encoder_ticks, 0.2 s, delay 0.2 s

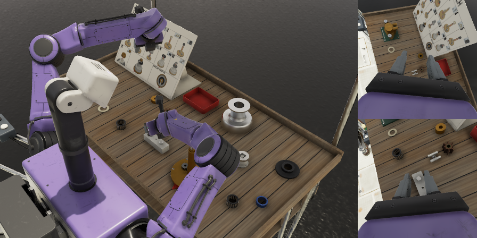R joints 120 -6 60 88 121 18 -4, 453 245 81, 17 71 -69, 97 -23 0, 36. L joints 153 41 45 88 51 123 49, 545 390 326, 25 57 -78, 91 -41 0, 53. Torso joints 679. Base. Camera -183 -618 1070, 50 56 -66, 75 -66 1
3414,1983,2727,3053,3421,2254,2000,36,3784,2511,2556,3044,2623,3444,2602,53,679,0,0,2048

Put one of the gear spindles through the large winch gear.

3383,1953,2710,3021,3413,2234,2009,36,3782,2511,2556,3043,2623,3444,2602,53,679,0,0,2048
